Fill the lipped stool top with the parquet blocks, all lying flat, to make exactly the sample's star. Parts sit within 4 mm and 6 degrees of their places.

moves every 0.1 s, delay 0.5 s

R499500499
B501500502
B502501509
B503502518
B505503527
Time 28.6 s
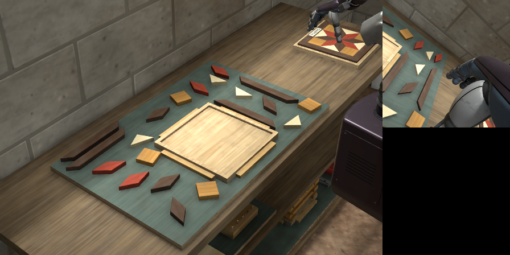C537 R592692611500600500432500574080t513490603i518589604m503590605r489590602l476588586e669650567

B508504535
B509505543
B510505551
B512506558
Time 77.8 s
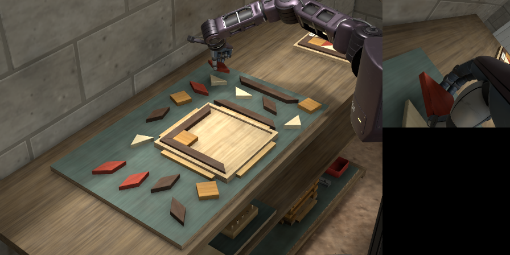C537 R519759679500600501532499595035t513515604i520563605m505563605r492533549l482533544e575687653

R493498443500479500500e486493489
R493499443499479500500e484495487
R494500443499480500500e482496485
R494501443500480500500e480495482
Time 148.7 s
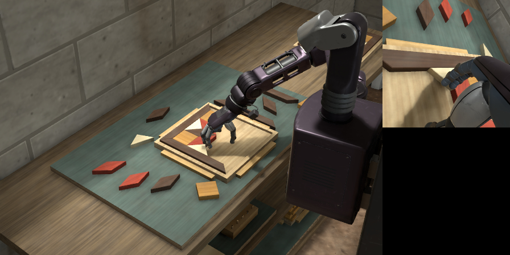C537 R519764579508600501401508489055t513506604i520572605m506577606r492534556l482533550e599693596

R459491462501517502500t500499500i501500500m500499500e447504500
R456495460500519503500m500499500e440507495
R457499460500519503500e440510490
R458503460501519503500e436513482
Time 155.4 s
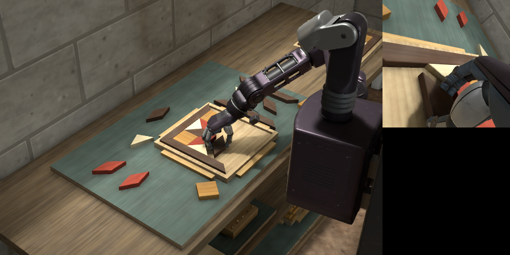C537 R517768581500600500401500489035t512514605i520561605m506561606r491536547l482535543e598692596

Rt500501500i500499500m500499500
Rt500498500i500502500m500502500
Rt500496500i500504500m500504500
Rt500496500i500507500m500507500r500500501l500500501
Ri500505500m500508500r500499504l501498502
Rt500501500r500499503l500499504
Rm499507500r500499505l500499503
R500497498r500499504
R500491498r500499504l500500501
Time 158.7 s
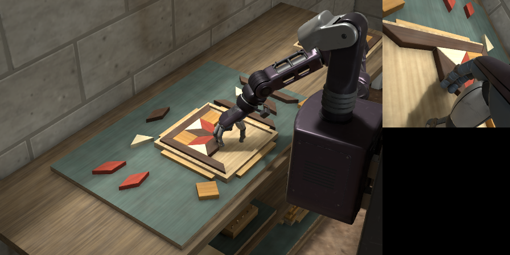C537 R528765584508600501401508488047t513511605i520568605m504572606r492534556l482533550e607691595

R496493488500490501500
R492490480500482501500
R490490473500476501500m500503499
R489492469500472501500
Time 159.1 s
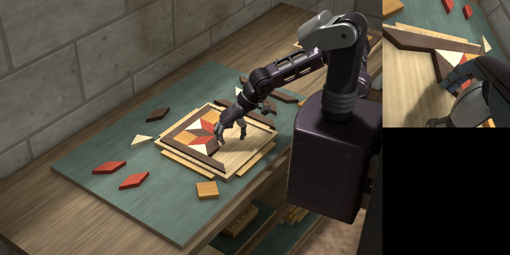C537 R528764584508600501401508488045t513511605i520568605m505569606r492534556l482533550e608691594

R488494468499470501500
R488495468499470501500
R488497467499470501500
R488498468499471501500
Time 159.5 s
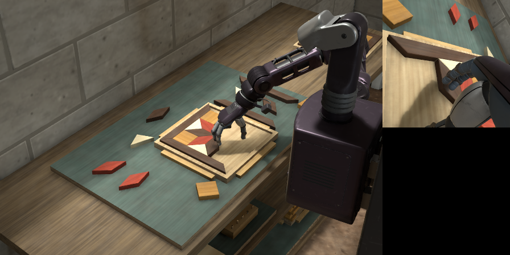C537 R526761579507600502405507470063t512502605i520577606m505577606r492534556l482533550e604690595

R488500468498470501500
R488501468498470501500
R488503469498470501500
R488504469499471501500e459505494
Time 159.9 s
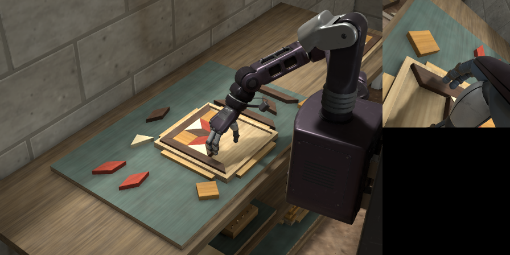C537 R521758568505600504422506437064t513501605i520578605m505578605r492534556l482533550e596690597

R488505468499470501500e459505492
R489506471499473501500e462507490
R491507475498477500500
R493506482499483500500
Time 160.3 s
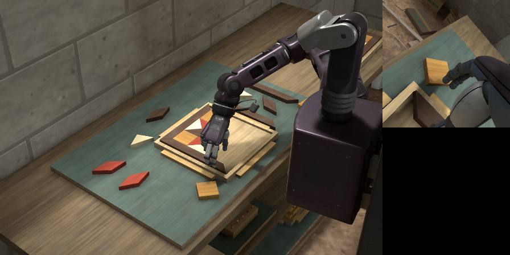C537 R516758555502600503455504411064t513501605i520578605m505578605r492534556l482533550e581690597

R496506487499488500500
R498504492500493501500
R500502496
hold
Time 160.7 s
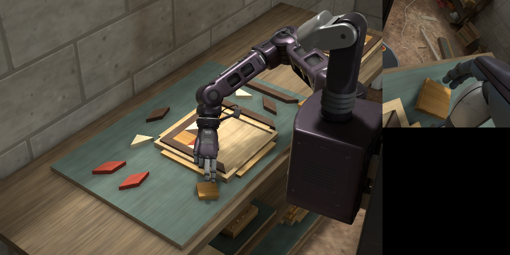C537 R511760543500600501496501400064t513501605i520578605m505578605r492534556l482533550e563693593

hold
hold
hold
R500501499
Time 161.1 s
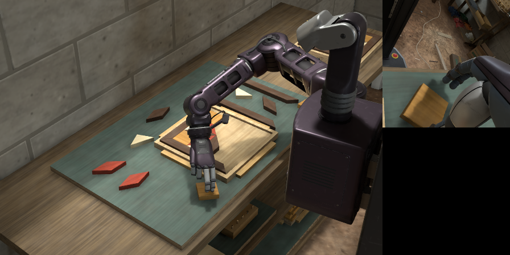C537 R509763537500600500515500401064t513501605i520578605m505578605r492534556l482533550e555695590

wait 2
R501500499
hold
R501501499
R501508498500500499500
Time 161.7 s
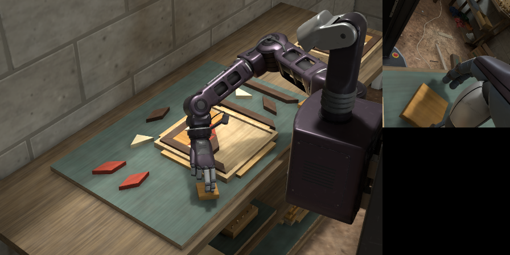C537 R509763537500600500515500401064t513501605i520578605m505578605r492534556l482533550e555696590

R501515498
R501516498
R501514498
R501510498
R501507498
hold
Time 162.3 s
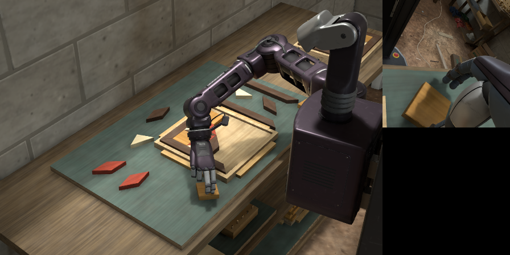C537 R509766537501600500515500401064t513501605i520578605m505578605r492534556l482533550e555697590

R500501499
hold
hold
Rt500505500i500495500m500495500
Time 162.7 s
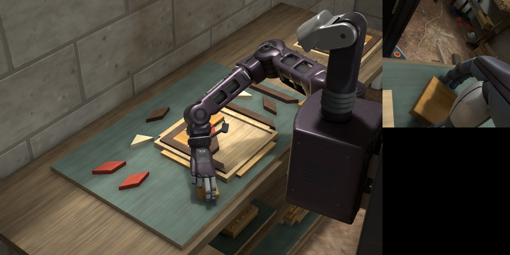C537 R509771537501600500515500401064t513501605i520578605m505578605r492534556l482533550e554700589

Rt500510500i500490500
Rm500495500
Rt500503500i500496500m500495500
Rt500498500i500501500m500495500
Rt501500500i500500499m500499500
Rt500506500i500498500m500499500r500500499l500500499
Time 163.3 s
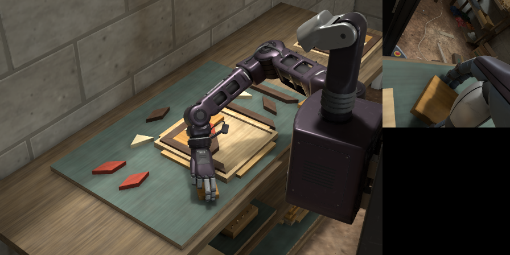C537 R509771537501600500515500401063t513502605i520577606m505577605r492534556l482533550e554700589

Rt500513500i500495500m500498500r500500497l500500498
R501499499t500514499i499494500m500496499
R501495498500499500500t500512499m500495499l501500498
R500490498500499501500t501512499i499493500m500494499r500500498l501500498e502493502
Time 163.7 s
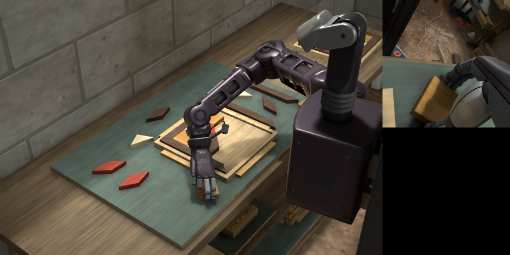C537 R509771537501600500515500401053t512505605i520572606m505571605r492534556l482533550e554700589

R500481498r500500498e503488503
R502474500500501500500r500500498l500500498e508487505
R505477510500507500500e519487509
R509484522500515500500r500500498l500500498
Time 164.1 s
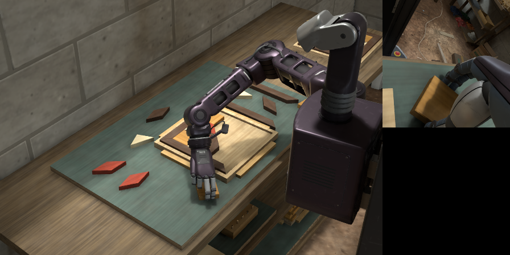C537 R509771537501600500515500401051t512508605i520572605m505572605r492534553l482533548e555700589

R515491534500524500500
R519494544500530500500
R520498548500532499500r500501498l500501499
R519501547500532499500
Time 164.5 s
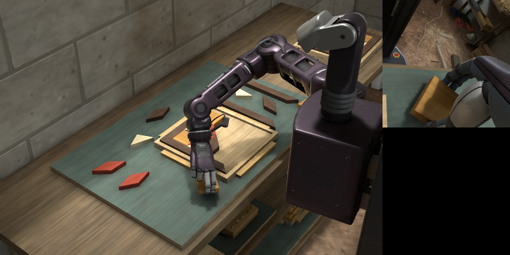C537 R509764537500600500516500401051t512508605i520571605m505572605r492533551l483533546e556696590

R516504541501528500500e543499501
R514505534501523500500e535499499
R510506523501517500500e523499499
R507506514500511500500r499501499l500501499
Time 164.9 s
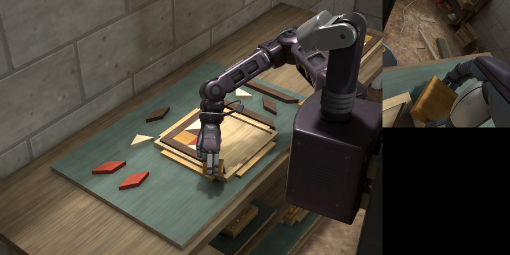C537 R514759551499600500485500401051t512508605i520571605m505572605r492533550l482533545e573692596

R503503506
hold
hold
hold
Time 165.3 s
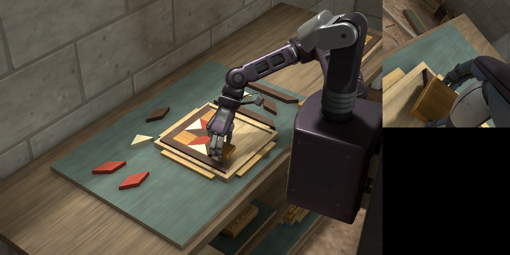C537 R522760570500600500444500417051t512508605i520571605m505572605r492534548l482534544e594692597

Rt500512499r500501499
hold
R500500497
hold
hold
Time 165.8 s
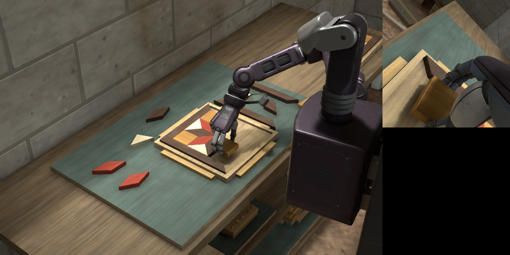C537 R523762573500600500439499421051t512508605i520571605m505572605r491535547l482535543e596692597

hold
R502505498501502500500
R502511498501503499500
R502513499
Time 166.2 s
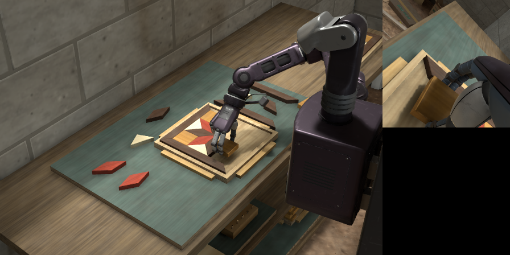C537 R523762573500600500439500421051t512508605i520571605m505572605r491536547l482535543e596692597

R501511499500501500500
R499507499
R499505499
R499502499
R499501499
